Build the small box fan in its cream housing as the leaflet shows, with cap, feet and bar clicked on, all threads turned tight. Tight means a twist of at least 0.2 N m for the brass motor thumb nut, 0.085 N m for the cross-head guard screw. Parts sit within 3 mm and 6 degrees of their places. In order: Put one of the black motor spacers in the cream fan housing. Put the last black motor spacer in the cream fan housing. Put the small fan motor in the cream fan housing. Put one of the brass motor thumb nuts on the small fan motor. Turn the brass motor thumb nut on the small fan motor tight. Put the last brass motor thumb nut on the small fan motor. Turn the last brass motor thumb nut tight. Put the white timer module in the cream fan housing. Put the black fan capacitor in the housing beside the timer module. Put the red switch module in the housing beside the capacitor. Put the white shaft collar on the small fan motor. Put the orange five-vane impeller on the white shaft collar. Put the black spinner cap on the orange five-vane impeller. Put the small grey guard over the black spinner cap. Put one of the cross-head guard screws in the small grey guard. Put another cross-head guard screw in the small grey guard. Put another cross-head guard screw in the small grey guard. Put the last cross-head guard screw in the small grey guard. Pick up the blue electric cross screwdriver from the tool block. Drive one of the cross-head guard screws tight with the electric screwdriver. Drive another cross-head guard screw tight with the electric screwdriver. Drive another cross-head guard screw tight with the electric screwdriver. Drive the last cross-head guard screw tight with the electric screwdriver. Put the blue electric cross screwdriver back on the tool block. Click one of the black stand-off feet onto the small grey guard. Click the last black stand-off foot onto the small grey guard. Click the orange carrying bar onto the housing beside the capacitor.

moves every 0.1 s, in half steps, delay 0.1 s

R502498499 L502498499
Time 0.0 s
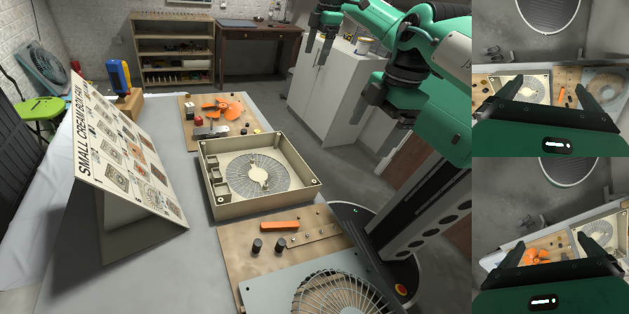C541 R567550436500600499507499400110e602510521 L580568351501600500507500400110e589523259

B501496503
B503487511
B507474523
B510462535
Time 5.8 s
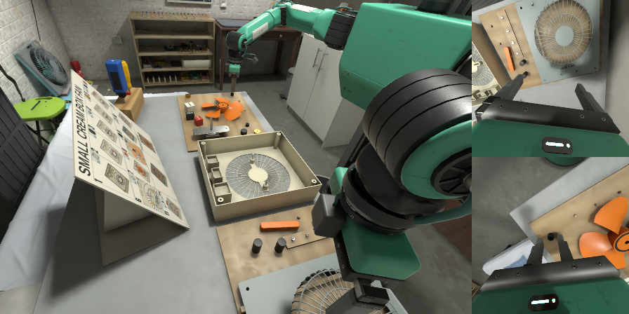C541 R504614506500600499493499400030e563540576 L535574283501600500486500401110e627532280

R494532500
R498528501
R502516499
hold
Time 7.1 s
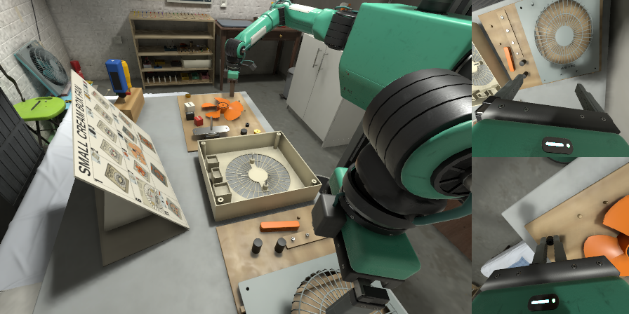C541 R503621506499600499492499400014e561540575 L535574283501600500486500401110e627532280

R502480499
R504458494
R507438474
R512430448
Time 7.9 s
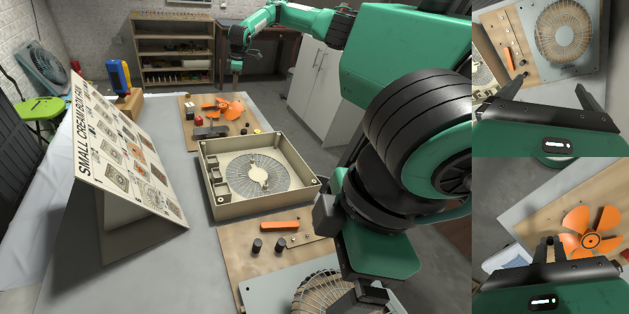C541 R507604485499600500492500400014e549537568 L535574283501600500486500401110e627532280

R523478390e410468424
R525486389e413470416
R524488387e414470407 Le494500502
R522490388e419474399
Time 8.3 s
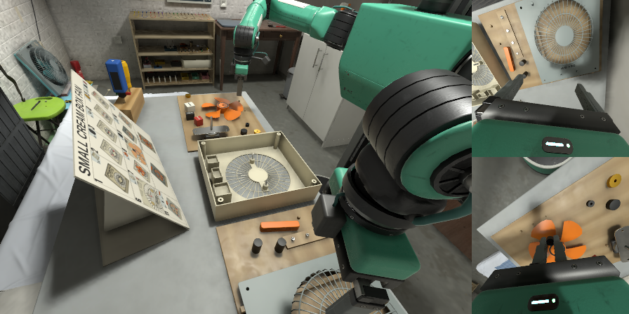C541 R511601462499600500492500400014e531530552 L535574283501600500486500401110e627533280

R522492386
R522496388
R522494388
R522498388e446486379
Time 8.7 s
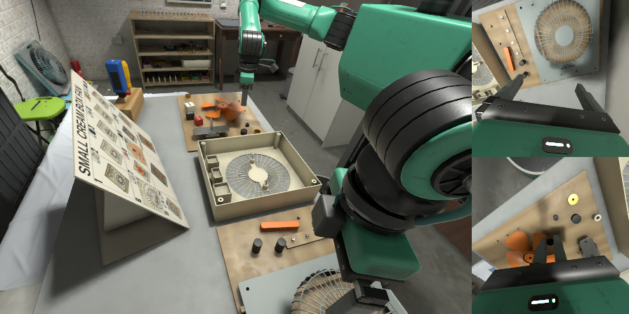C541 R515600438500600500492500400014e517526529 L535574283501600500486500401110e628533280

R522498386e453486377
R522500386e462492377
R522500388e472496380
R522500388
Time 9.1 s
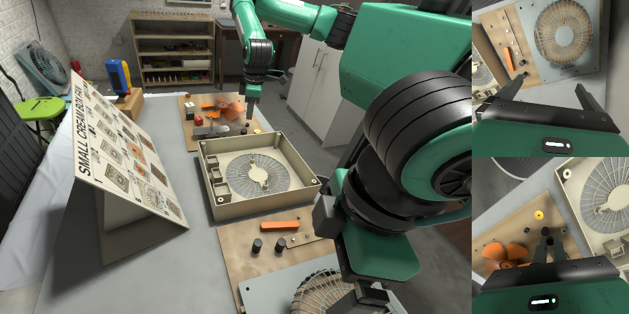C541 R520600413500600499492499400014e508524504 L535574282501600500486500401110e628533280

R520502389
R520504389
R520506387
R522508388
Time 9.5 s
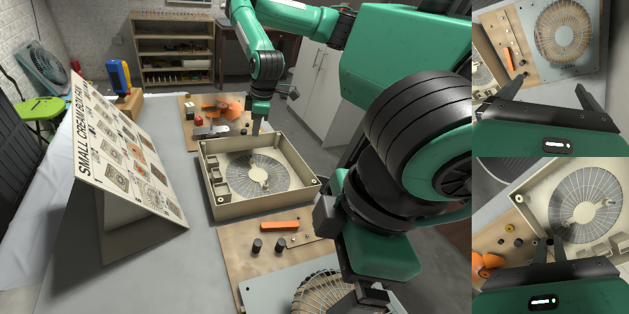C541 R524601390500600499492499400014e506525479 L535574282501600500486500401110e628532280

R520512389e514512385
R519516389499500503500
R519524396
R518530405
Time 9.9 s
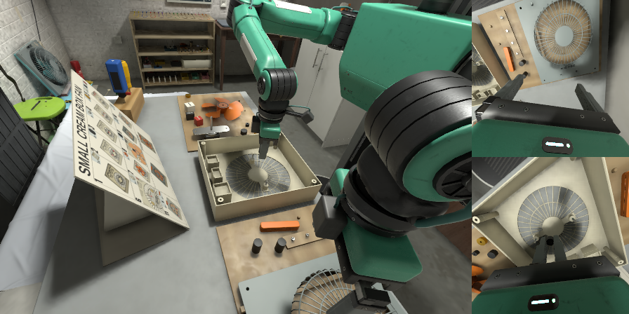C541 R528604366500600500492500400014e510528456 L536574282501600500486500401110e628532280

R510534434
R506532465
R501520491
R500506500
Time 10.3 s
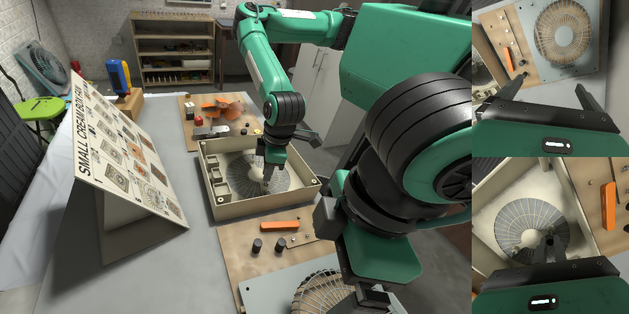C541 R530611356500600499492499400014e514533446 L535574282501600500486500401110e628532280

hold
hold
hold
hold
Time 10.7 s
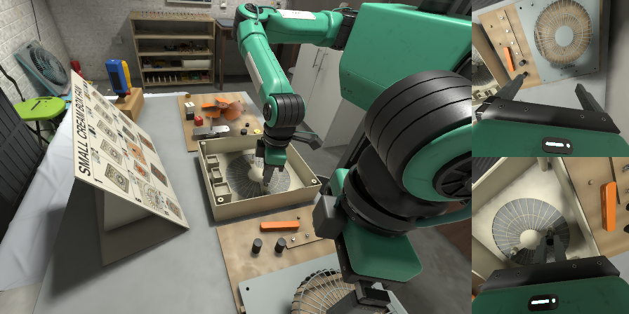C541 R530611356500600499492499400014e514533446 L535574282501600500486500401110e628532280

R500498504
R498498507
hold
hold
hold
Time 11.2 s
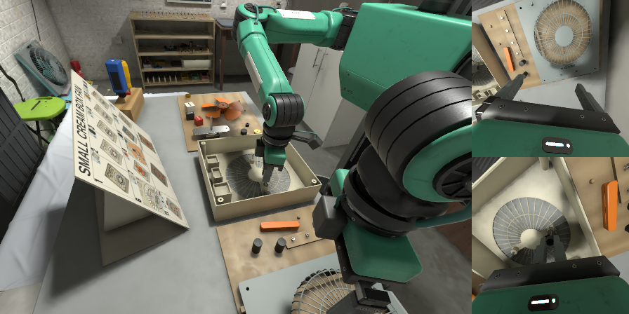C541 R529611356500600499492499400014e513533446 L535574282501600500486500401110e628532280

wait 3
R503500501
R506502500
R508504499499500498500
R506506500
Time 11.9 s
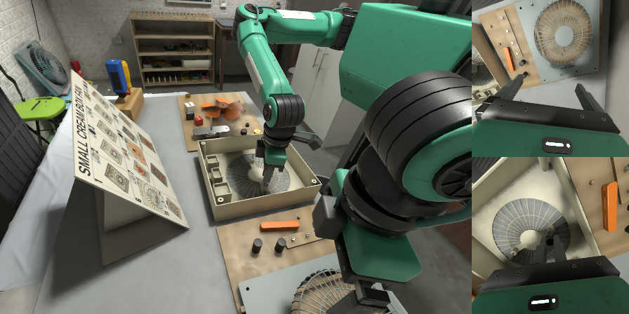C541 R530612356500600499492499400014e514534446 L535574282501600500486500401110e628532280

R503508501
R501508504
R501508504
R501508502
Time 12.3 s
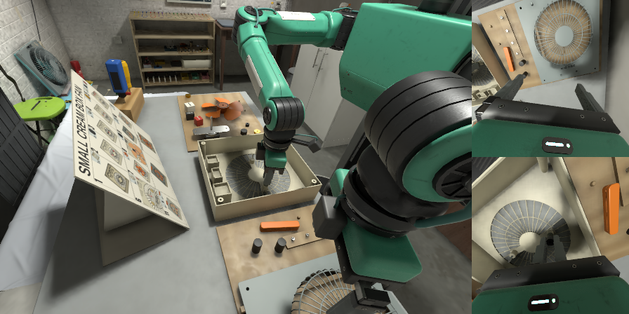C541 R531614356501600499492499400014e514535446 L535574282501600500486500401110e628532280

R501510502
R501510502
R501510504
R501508504
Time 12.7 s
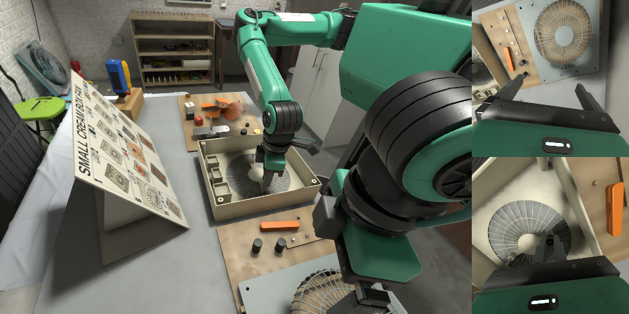C541 R531616356501600499492499400014e514537445 L535574282501600500486500401110e628532280

R501508502
R501508502
R501506502
hold
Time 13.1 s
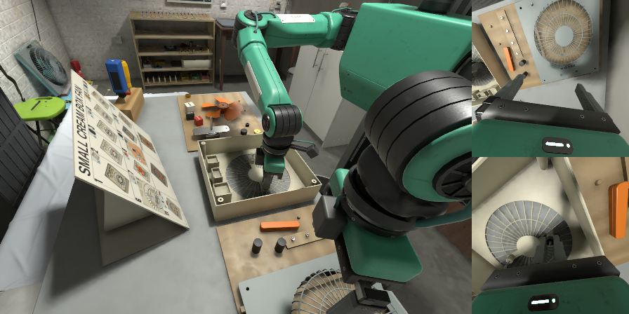C541 R531618356501600499492499400014e514538445 L536574282501600500486500401110e628532280

hold
R501498502
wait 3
R501498504500500500510
hold
hold
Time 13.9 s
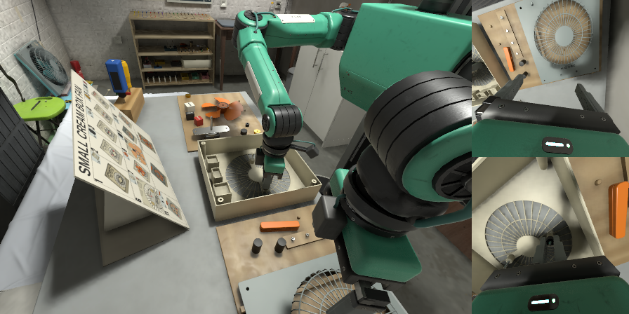C541 R531618356501600499492499400025e514538445 L535574282501600500486500401110e628532280

R501498502
R501492502
R501478502
R498462507
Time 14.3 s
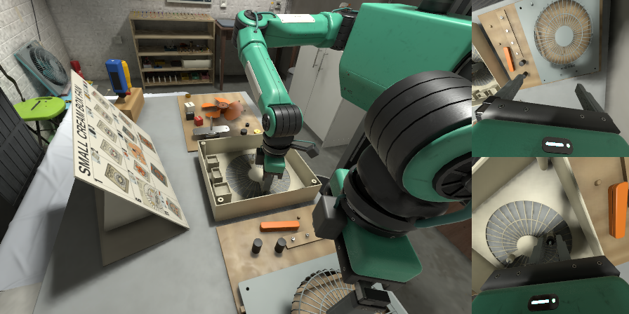C541 R531616356501600499492499400024e514537445 L535574282501600500486500401110e628532280

R498448518
R497444540
R492448572
R487460598500500500506
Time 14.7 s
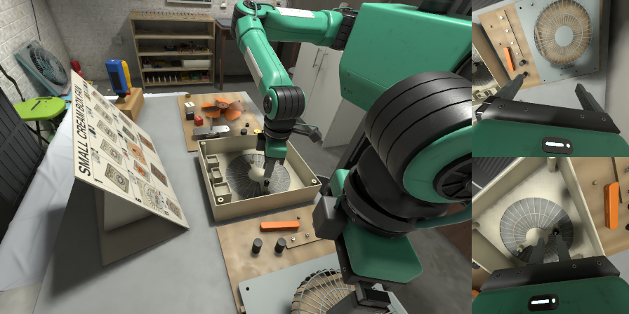C541 R530606363500600499492499400024e511530454 L536574282500600500486500401110e628532280

R485472609
R487482613
R487490615
R487496615e492490604
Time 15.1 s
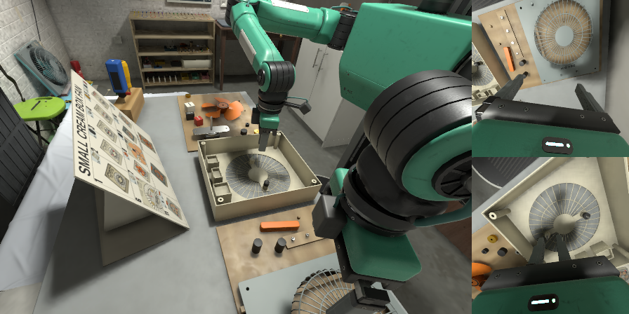C541 R526601386500600498493498400028e506527476 L535574282501600500486500401110e628532280

R486500615
R485500614
R486504615
R487508613
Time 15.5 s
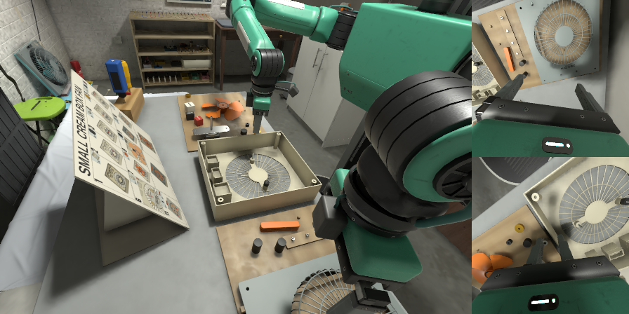C541 R523602409500600499493499400030e507526500 L535574282501600500486500401110e628532280

R488514610e522506610
R488524606
R490538599
R490546579
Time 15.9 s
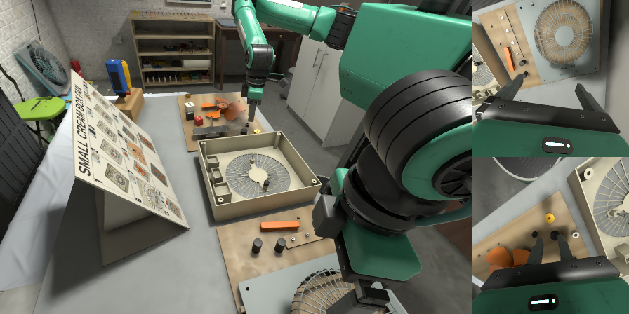C541 R520607431500600499493499400030e513529522 L535574283501600500486500401110e628532280

R495544547
R499534520
R502518506
hold
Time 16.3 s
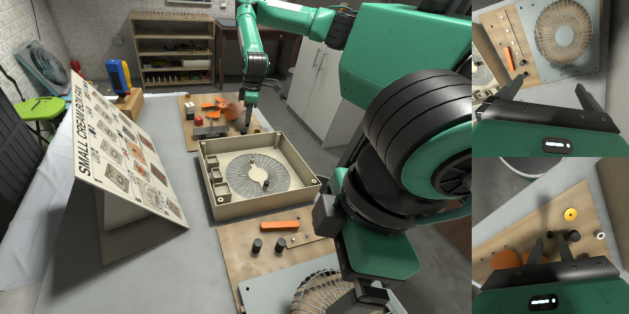C541 R519615438500600499493499400030e515533528 L535574282501600500486500401110e628532280

hold
hold
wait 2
R501498497
hold
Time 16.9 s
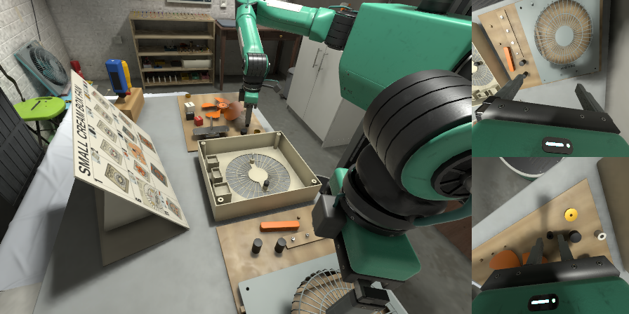C541 R519615438500600499492499400030e515533527 L535574283501600500486500401110e628532280

hold
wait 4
R503512503
R504526505
R504532505
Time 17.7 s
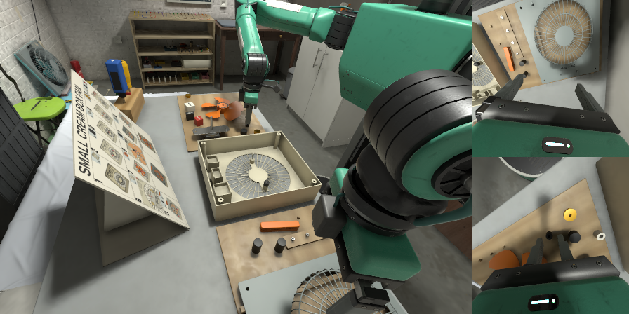C541 R520616438500600499492499400030e515534527 L535574282501600500486500401110e628532280

R501526502
R501516502
hold
hold
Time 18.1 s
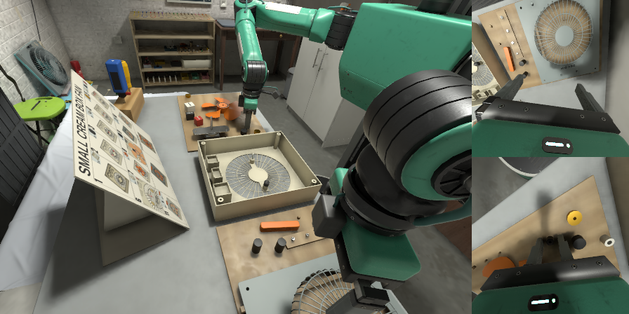C541 R520621438500600499493499400030e514536527 L535574282501600500486500401110e628532280

R503498501500500500470
hold
hold
hold
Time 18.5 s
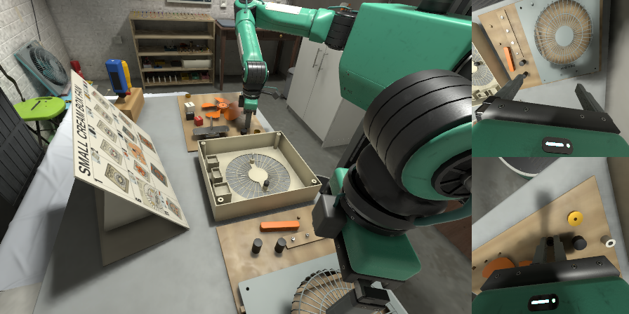C541 R520621438500600499493499400014e514536527 L535574282501600500486500401110e628532280

R500498500
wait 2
R503498501
Re498494494
hold
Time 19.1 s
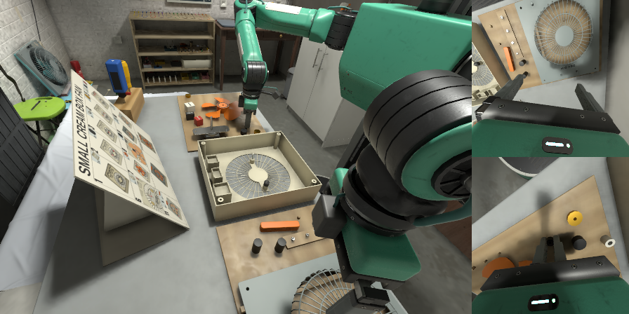C541 R520621438500600499493499400014e514536526 L535574283501600500486500401110e628532280

hold
R501482502
R500462500
R501438491
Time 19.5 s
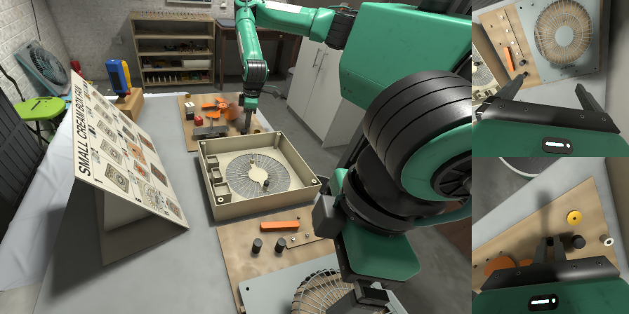C541 R520618438500600499492499400014e515534527 L535574283501600500486500401110e628532280

R504424477
R504422449
R505434425e475464426
R504454408e471468406
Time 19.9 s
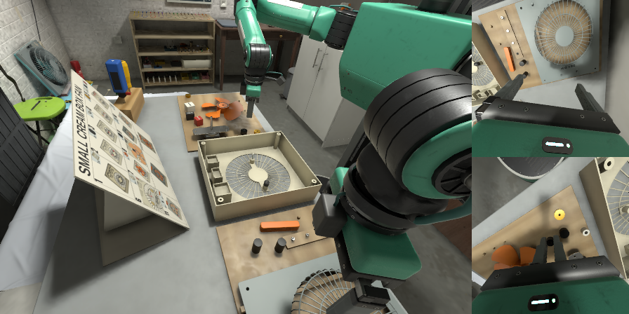C541 R520603428500600499493499400014e512527519 L535574283501600500486500401110e628532280

R505470399e473480394
R506486395e477494387
R507496394e482500389
R507506394e488506389
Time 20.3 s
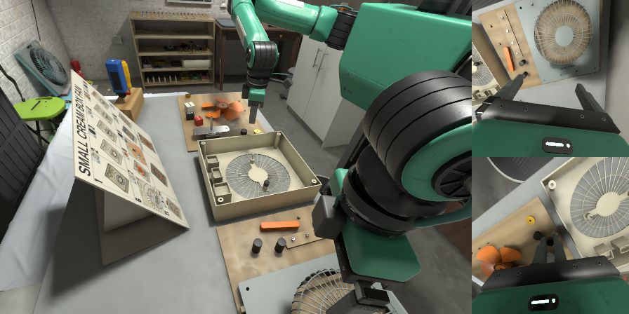C541 R521599406500600500493500400014e507524497 L535574282501600500486500401110e628532280

R507514398e494512393
R506530407e499522399
R505544421
R502546452
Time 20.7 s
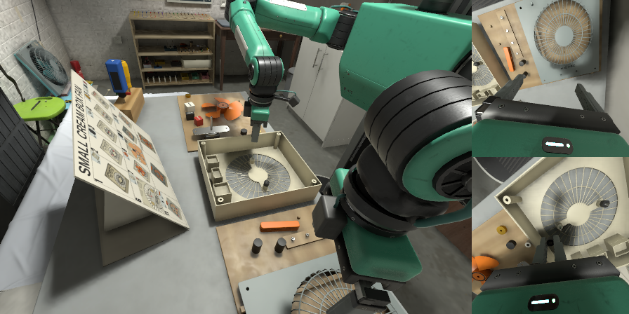C541 R522605386501600500493500400014e506528476 L535574282501600500486500401110e628532280

R501538480
R499520498
hold
hold
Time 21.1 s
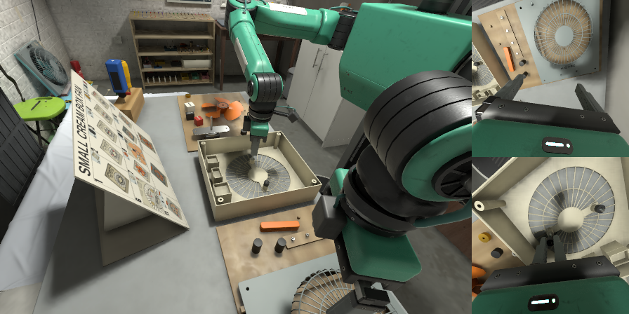C541 R522610383500600499493499400014e506531473 L535574282501600500486500401110e628532280

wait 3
R501498504
hold
R500498504
hold
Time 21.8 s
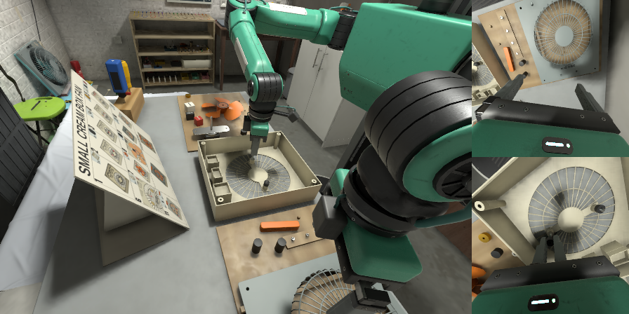C541 R522610384500600499493499400014e506531473 L535574282501600500486500401110e628532280

hold
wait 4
R503502501
R503504501
R503508501
